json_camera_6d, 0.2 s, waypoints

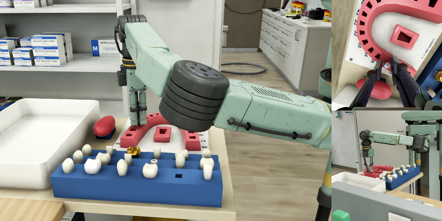R -81 18 868, 2 93 38, 27 36 -89, 23. Base. Camera 402, -1 -92 -38
{"arm": {"position": [-0.081, 0.018, 0.868], "rotation": [0.962, -0.119, 0.248, 0.274, 0.360, -0.892], "gripper": 0.023}, "base": [0.000, 0.000, 0.000]}

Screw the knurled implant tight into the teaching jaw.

{"arm": {"position": [-0.081, 0.018, 0.867], "rotation": [0.743, -0.269, 0.613, 0.669, 0.276, -0.690], "gripper": 0.023}, "base": [0.000, 0.000, 0.000]}
